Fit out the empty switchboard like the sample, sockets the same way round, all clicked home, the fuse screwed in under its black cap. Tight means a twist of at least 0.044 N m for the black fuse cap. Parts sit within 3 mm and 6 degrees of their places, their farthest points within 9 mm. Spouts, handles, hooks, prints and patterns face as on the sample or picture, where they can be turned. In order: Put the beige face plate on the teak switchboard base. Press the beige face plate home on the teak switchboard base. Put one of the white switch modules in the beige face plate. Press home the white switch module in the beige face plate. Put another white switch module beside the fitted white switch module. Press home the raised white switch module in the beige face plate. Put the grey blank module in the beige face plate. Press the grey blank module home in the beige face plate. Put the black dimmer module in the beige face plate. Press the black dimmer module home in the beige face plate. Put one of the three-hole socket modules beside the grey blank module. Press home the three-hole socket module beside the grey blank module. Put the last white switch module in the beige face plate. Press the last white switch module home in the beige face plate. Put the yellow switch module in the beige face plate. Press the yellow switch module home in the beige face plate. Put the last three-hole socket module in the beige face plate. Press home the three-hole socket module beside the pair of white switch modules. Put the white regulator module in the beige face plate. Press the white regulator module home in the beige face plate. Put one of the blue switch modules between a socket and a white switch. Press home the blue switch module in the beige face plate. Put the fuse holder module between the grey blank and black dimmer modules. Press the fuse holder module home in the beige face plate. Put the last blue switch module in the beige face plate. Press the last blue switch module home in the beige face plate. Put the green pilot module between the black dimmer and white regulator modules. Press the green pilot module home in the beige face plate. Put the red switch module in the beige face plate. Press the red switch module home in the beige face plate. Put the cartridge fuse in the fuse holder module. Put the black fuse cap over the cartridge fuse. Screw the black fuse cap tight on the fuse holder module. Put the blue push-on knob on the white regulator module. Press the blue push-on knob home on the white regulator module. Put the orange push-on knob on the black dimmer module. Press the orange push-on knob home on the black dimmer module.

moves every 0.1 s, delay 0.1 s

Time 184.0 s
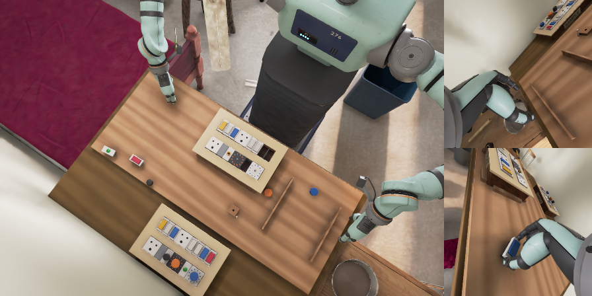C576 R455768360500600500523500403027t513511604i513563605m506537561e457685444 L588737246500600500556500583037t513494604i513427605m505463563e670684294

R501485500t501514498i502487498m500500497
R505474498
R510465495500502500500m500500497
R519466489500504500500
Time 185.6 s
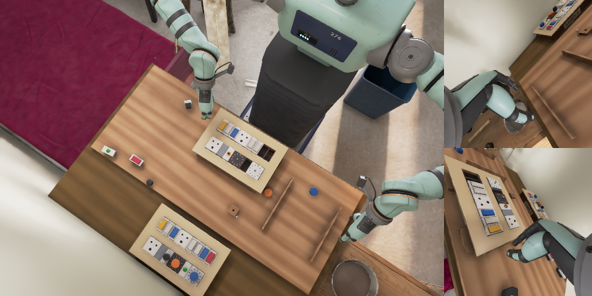C576 R489750338500600500491500400003t513528605i513549606m506537562e453686422 L588736246500600500556501583037t513494604i513427605m505463563e670684294

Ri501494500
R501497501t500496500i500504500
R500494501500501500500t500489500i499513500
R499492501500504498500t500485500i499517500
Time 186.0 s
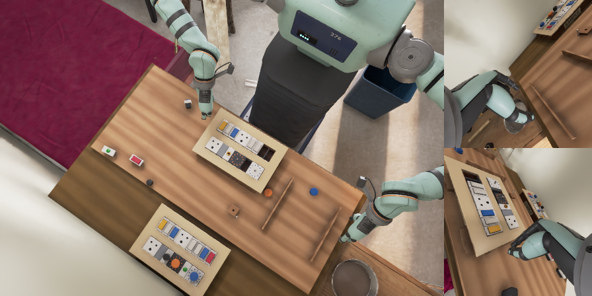C576 R489750338500600500491500400000t513529605i514547606m506537562e453685422 L588737246500600500556500583037t513494604i513427605m505463563e670684294

R497494501499508496500t500489500
R495497502498512494500
R493499502498515493500
R491499502498516492500
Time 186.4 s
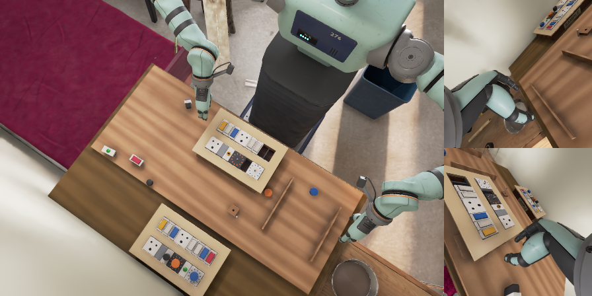C576 R487748338507600498477500403020t513517605i513562606m506537562e453685424 L588737246500600500556500583037t513494604i513427605m505463563e670684294

R489499503497517492500
R488499504497517493500
R487499506496517493500
R486499508495517493500
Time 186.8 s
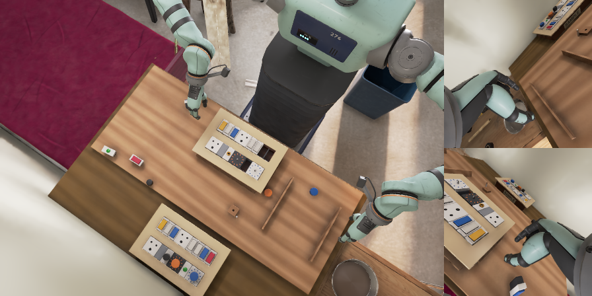C576 R482748339518598491453500412021t513516605i513562606m506537562e453685428 L588737246500600500556500583037t513494604i513427605m505463563e670684294

R485499509495517493500
R486499511495517494500
R487499514495517494500
R488499515494517494500
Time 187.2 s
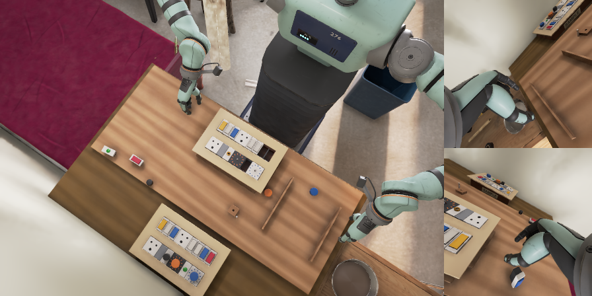C576 R476748343524595478431500427021t513516605i513562606m506537562e454685435 L588737246500600500556500583037t513494604i513427605m505463563e670684294

R490499516493517495500
R492499516493517496500
R494500515493517496500
R495501514494516496500
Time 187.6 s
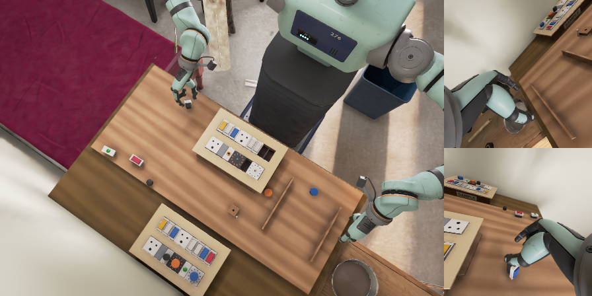C576 R472748349523589462415500448021t513516605i513562606m506537562e456684443 L588737246500600500556500583037t513494604i513427605m505463563e670684294

R497501509495511497500
R500502504497507498500e499509502
R501503503498505499500e499524505
R501503505497505499500e500535512
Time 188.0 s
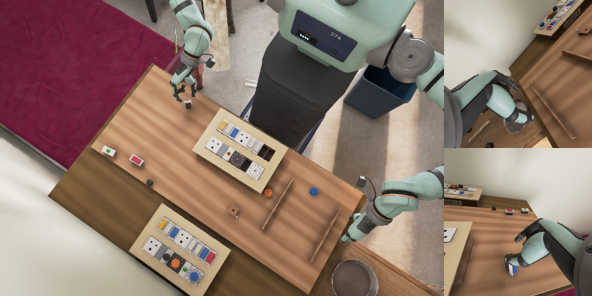C576 R471749351520586453408500462021t513516605i513562606m506537562e457685446 L588737246500600500556500583037t513494604i513427605m505463563e670684294

R500502506497506499500e503540514
R500506506496508499500e506554515
R499513507494512499500e514574516
R498518508494513499500e519570514
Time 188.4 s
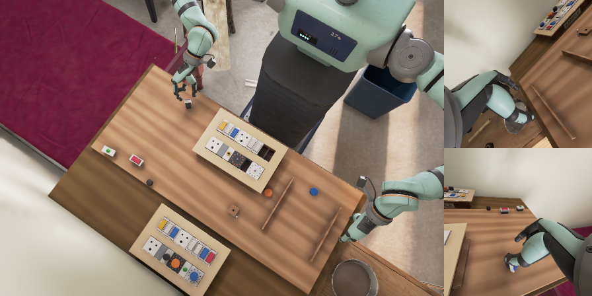C576 R471752353516583446404500472021t513516605i513562606m506537562e459703452 L588737246499600500556500583037t513494604i513427605m505463563e670684294

R498518506495510500500
R500514503497505500500
R501509501
R501504500
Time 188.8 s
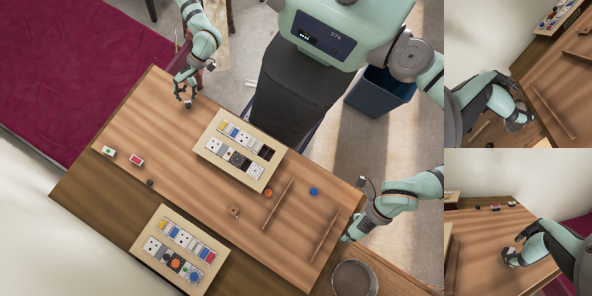C576 R469759355510579440401500484021t513516605i513562606m506537562e465723456 L588736246500600500556500583037t513494604i513427605m505463563e669684294

hold
R501499501
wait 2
R500503501
R500509501
